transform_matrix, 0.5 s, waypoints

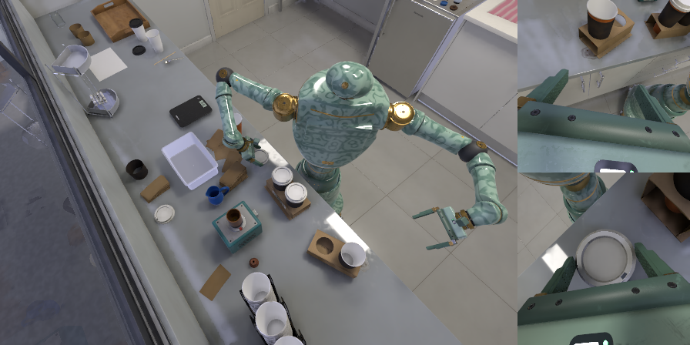R 174 -351 62, -15 55 -83, 97 25 -1, 97. L 520 334 189, 22 -74 -64, -96 -28 0, 110. Base. Camera 898 -186 1199, -48 -12 -87, -15 99 -5
right matrix: -0.204 0.968 -0.146 0.174 0.800 0.250 0.545 -0.351 0.564 -0.005 -0.825 0.062; gripper: 0.097
left matrix: 0.177 -0.960 0.216 0.520 -0.615 -0.279 -0.738 0.334 0.769 -0.002 -0.640 0.189; gripper: 0.110
base: 0.000 0.000 0.000

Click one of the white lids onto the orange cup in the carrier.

right matrix: -0.127 0.988 -0.090 0.240 0.813 0.155 0.561 -0.321 0.568 -0.002 -0.823 0.177; gripper: 0.087
